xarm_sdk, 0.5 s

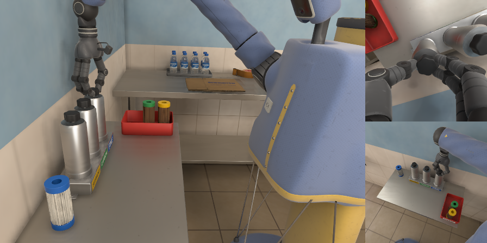R 770 -152 234, 0 0 -100, 49 87 0, 29, tips 0 -28 176, 15 25 177, -15 24 177. Base. Camera 583 807 511, -13 -91 -39, -99 12 5
arm.set_servo_cartesian([770.4, -152.4, 233.7, -179.8, -0.1, 150.5])
arm.set_gripper_position(164)
arm.move_thumb(0.0, -27.6, 175.9)
arm.move_index(15.2, 24.7, 177.1)
arm.move_middle(-15.2, 23.9, 176.7)
base.move(0.0, 0.0, 0.0)

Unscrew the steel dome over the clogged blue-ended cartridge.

arm.set_servo_cartesian([770.7, -150.6, 235.7, -180.0, -0.2, 208.6])
arm.set_gripper_position(82)
arm.move_thumb(0.0, 1.0, 164.0)
arm.move_index(15.2, 4.2, 170.2)
arm.move_middle(-15.2, 4.6, 170.0)
